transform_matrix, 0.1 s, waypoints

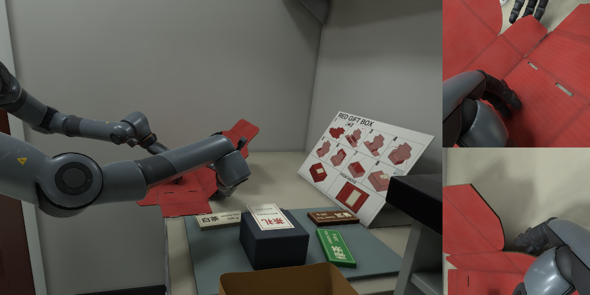R 681 103 949, -34 93 -12, 67 16 -73, 96, tips 17 -13 122, 29 106 123, 6 107 125, -18 107 121. L 548 253 879, 0 1 -100, -98 20 0, 63, tips 17 -7 123, 27 -86 125, 6 -87 124, -16 -87 121. Base. Camera 436 -698 1275, 30 91 -27, 95 -30 5
right matrix: 0.661 0.666 -0.344 0.681 0.328 0.156 0.932 0.103 0.675 -0.729 -0.116 0.949; gripper: 0.096; thumb: 0.017 -0.013 0.122; index: 0.029 0.106 0.123; middle: 0.006 0.107 0.125; ring: -0.018 0.107 0.121
left matrix: -0.204 -0.979 -0.002 0.548 -0.979 0.204 0.012 0.253 -0.011 0.004 -1.000 0.879; gripper: 0.063; thumb: 0.017 -0.007 0.123; index: 0.027 -0.086 0.125; middle: 0.006 -0.087 0.124; ring: -0.016 -0.087 0.121
base: 0.000 0.000 0.000

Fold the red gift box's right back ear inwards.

right matrix: 0.662 0.671 -0.334 0.653 0.317 0.152 0.936 0.116 0.679 -0.726 -0.112 0.975; index: 0.029 0.107 0.123
left matrix: -0.199 -0.979 -0.037 0.544 -0.980 0.199 0.008 0.253 -0.001 0.038 -0.999 0.865; gripper: 0.065; index: 0.027 -0.087 0.125; middle: 0.006 -0.089 0.125; ring: -0.017 -0.087 0.121
